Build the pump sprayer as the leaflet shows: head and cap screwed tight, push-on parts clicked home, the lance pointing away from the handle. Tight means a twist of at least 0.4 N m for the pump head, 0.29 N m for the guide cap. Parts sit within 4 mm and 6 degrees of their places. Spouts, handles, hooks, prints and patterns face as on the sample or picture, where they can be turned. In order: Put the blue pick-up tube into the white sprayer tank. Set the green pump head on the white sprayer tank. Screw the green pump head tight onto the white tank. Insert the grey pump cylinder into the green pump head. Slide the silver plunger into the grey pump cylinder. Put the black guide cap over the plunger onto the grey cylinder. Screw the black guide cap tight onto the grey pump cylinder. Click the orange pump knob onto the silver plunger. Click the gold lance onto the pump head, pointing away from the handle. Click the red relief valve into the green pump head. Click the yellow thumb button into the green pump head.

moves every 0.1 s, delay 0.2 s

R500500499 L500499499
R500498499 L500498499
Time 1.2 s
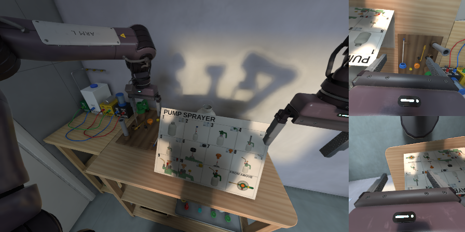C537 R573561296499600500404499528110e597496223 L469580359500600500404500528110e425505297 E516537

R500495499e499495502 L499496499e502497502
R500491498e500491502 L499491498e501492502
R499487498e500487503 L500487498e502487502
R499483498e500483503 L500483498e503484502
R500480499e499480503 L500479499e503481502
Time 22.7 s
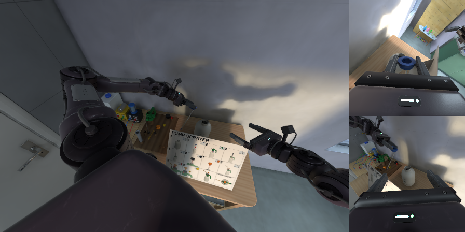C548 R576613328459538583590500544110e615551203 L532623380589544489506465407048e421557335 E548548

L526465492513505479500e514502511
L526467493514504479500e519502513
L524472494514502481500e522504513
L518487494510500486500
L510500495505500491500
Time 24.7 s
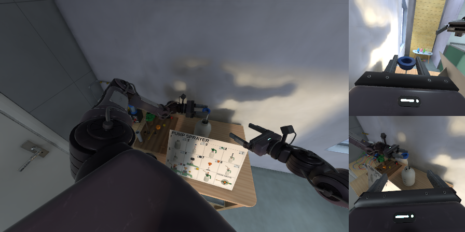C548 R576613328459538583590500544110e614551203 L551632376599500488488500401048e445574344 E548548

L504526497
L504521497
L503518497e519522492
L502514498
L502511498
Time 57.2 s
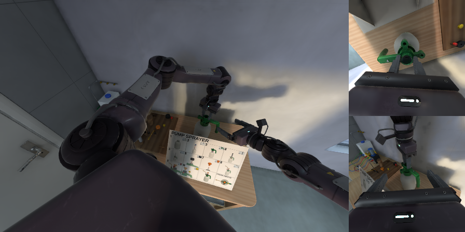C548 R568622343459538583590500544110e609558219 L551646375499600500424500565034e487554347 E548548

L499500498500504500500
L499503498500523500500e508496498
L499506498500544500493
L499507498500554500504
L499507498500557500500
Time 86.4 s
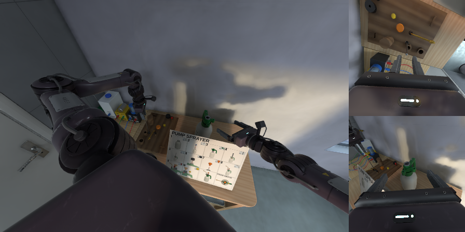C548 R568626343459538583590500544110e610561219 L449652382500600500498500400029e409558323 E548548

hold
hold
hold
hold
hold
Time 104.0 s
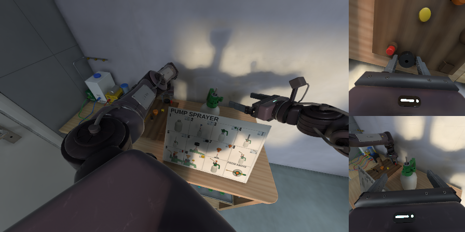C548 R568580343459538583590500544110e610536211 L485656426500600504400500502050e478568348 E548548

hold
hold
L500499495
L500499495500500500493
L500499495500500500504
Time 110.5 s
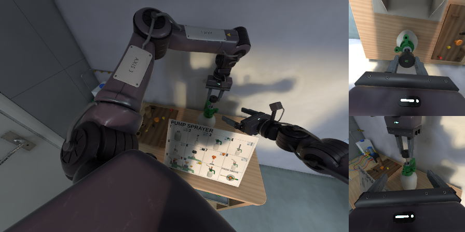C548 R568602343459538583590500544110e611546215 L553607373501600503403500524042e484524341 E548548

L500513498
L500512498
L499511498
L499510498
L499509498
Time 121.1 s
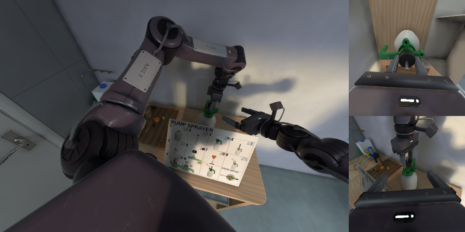C548 R568601343459538583590500544110e611547216 L553620374496600501465500406041e491528341 E548548

L499507499500554500500
L499507499500533500500
L499507499500512500500
hold
hold
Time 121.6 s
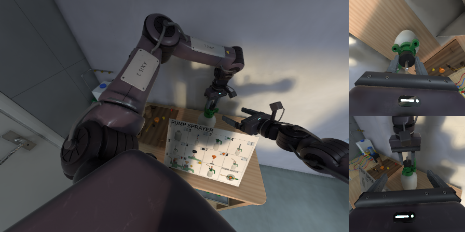C548 R568601343459538583590500544110e611547216 L554620374498600504407500463041e489527341 E548548

L499503499500501500513
L498499499
L499498499500500500500
L499498498500496500500
L499498497500476500500
L498499497500454500500
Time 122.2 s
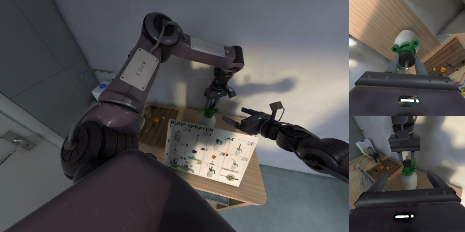C548 R568602343459538583590500544110e610546215 L553620373498600503407500464044e488527341 E548548

L498499498500445500500
L499499498500444500500
L500500498500443500500
L499500498500443500500e507507500
L499499497500444500500
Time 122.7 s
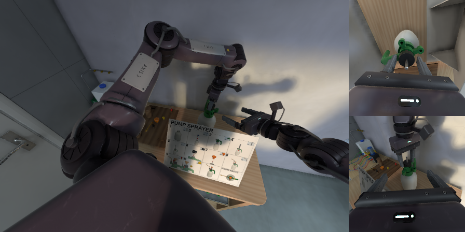C548 R568601343459538583590500544110e611546215 L553620373496600501460499408054e489531342 E548548

L500498497501444500500e505500498
L499500498501443500500
L500499498500443500500e503503500
L500500498500443500500e503503500
L500499498500443500500e501502500
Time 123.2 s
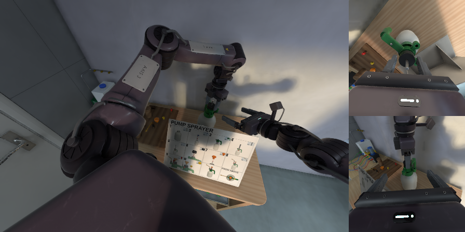C548 R567601343459538583590500544110e611546215 L553620373497600498562500421054e488533343 E548548

L499499498500444500500e500503501
L500498498500444500500e499503501
L500499498500443500500e500503501
L499500498500443500500e500503501
L500500498500443500500e500503501
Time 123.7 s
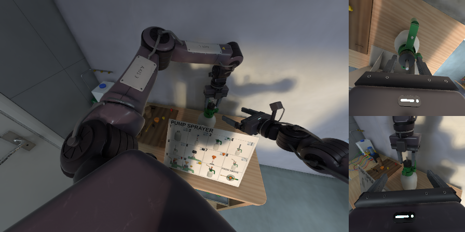C548 R567601343459538583590500544110e611546215 L553620373501600496599499517054e486534344 E548548

L500499499500443500500e501501500
L500499499500443500500
L499499499500443500500e503502500
L499499499500444500500e504499499
L500499498500444500500e505501499
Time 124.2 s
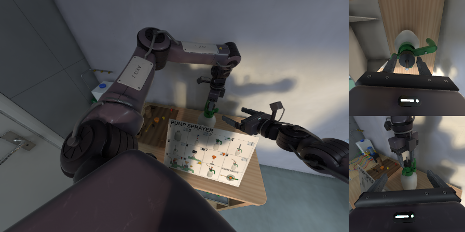C548 R568601343459538583590500544110e611546215 L554620373504600499531500595054e483535345 E548548

L499499498500443500500e506502499
L499499498500443500500e508501498
L499500498500443500500
L499501499500447500493
L499500499500467500500
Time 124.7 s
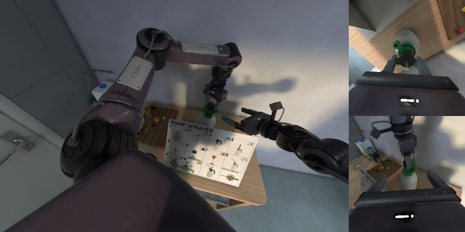C548 R568602343459538583590500544110e611546215 L553620373503600503431500573054e483534345 E548548

hold
hold
L499499498500500500493
hold
L499499498500500500493
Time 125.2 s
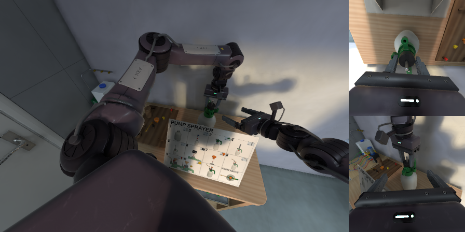C548 R567601343459538583590500544110e611546215 L553620373501600504405500530047e484537345 E548548

hold
L499500498500504500493e505497498
L500503498500524500504e504496498
L500507498500546500500
L500508498500556500500
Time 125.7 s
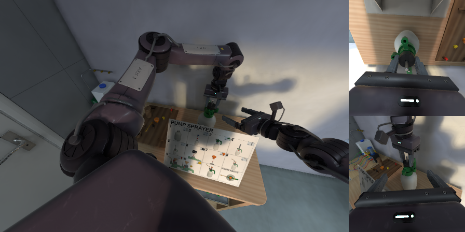C548 R568601343459538583590500544110e611546215 L553620373501600504405500532042e484536345 E548548

L500508498500557500500e504495497
L500508498500557500500e505492496
L500508498500558500500
L499508498500558500500
L499508498500558501500e507501498
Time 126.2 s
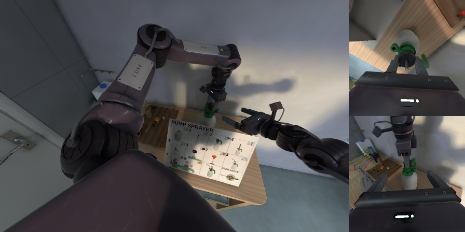C548 R568602343459538583590500544110e611547216 L554620374504600502473499596042e484532345 E548548

L499508498500558501500e508507500
L499508498500558500500e508506500
L499508498500558500500e509504498
L499508498500558500500e510504498
L499508498501558500500e510503498
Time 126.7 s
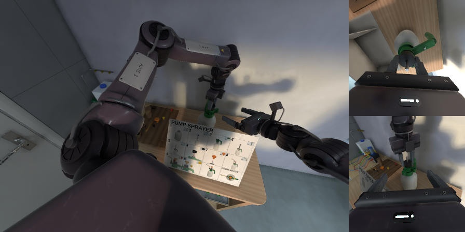C548 R568602343459538583590500544110e611547216 L554621374503600497572500569042e486531344 E548548

L498508498501557500500e508504499
L498508498500557500500e509506499
L498508498500558500500e510503498
L498508498500559500500e509503498
L498508498500558500500e507504499
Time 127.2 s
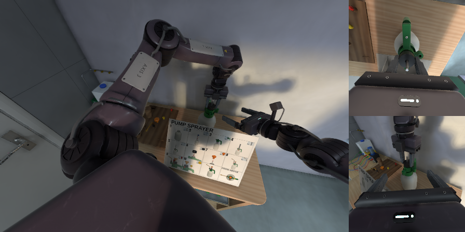C548 R568602343459538583590500544110e611547216 L554621373499600496595499469042e489530342 E548548

L498508498500558500500e507504499
L498508499500558500500e505505500
L498508499500558501500e504505500
L498508499500558501500e503504500
L498508499500558500500e500505502
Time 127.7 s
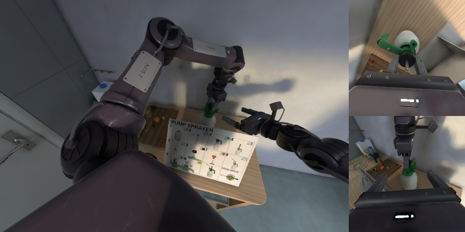C548 R568601343459538583590500544110e611547216 L553621374497600499517500401042e491529342 E548548

L499508499500558500500e500505502
L499508499500558500500e500503501
L499507499500554500500e499500500
L499507499500534500500e502500499
hold
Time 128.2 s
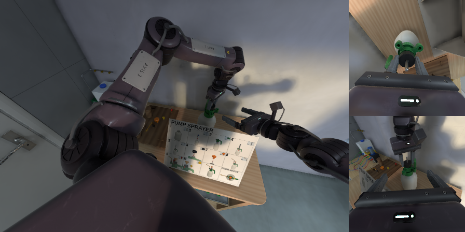C548 R568601343459538583590500544110e611547216 L554621374498600503421500439042e490528342 E548548

hold
hold
L498503499500501500512
L498499499
L499498499
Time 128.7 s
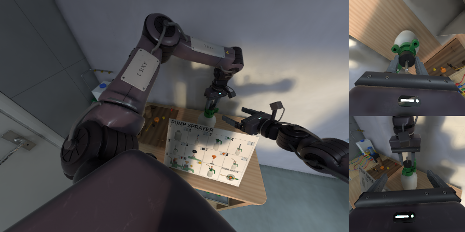C548 R568601343459538583590500544110e611546216 L554621374499600503406500465042e489527341 E548548

L499498498501496500500
L499498497501476500500
L499498497500455500500
L499499498500445500500
L499500499500443500500
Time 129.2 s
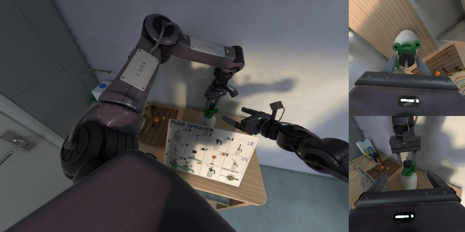C548 R567601343459538583590500544110e611546215 L553620373498600503418500443054e488527341 E548548

L499500498500443500500
L499500498500443500500e506509501
L499499497500443500500e506503499
L499498497500443500500e504502499
L500499497500443500500e504502499
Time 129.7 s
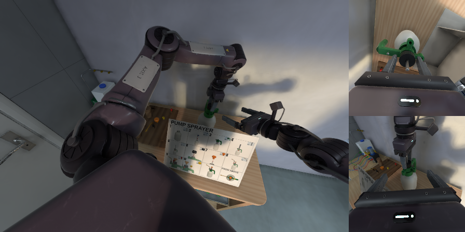C548 R567601343459538583590500544110e611546215 L553621373496600499511499401054e489534343 E548548

L500500498500444500500e503501499
L500499498500444500500
L500499498500443500500e501504501
L499500498500443500500e500502501
L499499498500443500500e500502501
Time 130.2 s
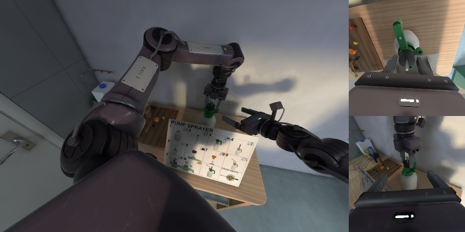C548 R567601343459538583590500544110e611546215 L553620373499600496593499463054e488534344 E548548

L500499498500443500500e500503501
L500499498500443500500e501503501
L500499498500443500500
L500499499500443500500e502504501
L499500499500443501500
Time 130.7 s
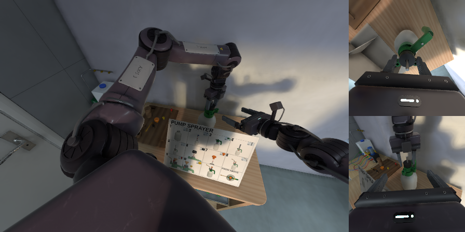C548 R567601343459538583590500544110e611546215 L553620373503600497576499565054e484534345 E548548

L500499499500444500500e504500499
L499500498500443500500
L499498499500443500500e505498498
L498499498499443500500e507498498
L499498498500443500500e507499498
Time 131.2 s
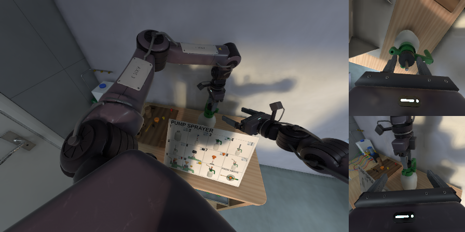C548 R567601343459538583590500544110e611546215 L554621373504600501479500598054e483536346 E548548

L499501498500443500500
L500501499500447500493
L499501499500467500500
L499499498500489500500
hold
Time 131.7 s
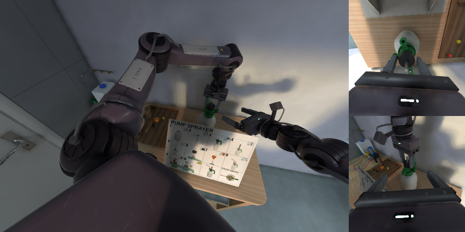C548 R568602343459538583590500544110e611546215 L553621373501600503406500534054e484537346 E548548

L499499498500500500493
hold
L499499498500500500493
Le505498498
L500500499500504500500
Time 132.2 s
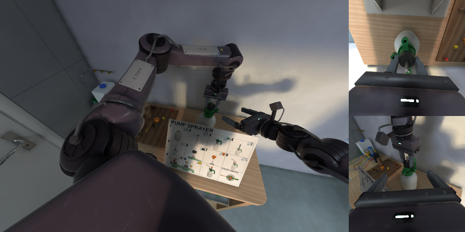C548 R567602343459538583590500544110e611546215 L553621373501600503405500531042e484538346 E548548

L500503498501524500500
L500507498500545500500
L499507498500555500500e503495498
L499507498500558500500e504493497
L499508498500558500500e505494497
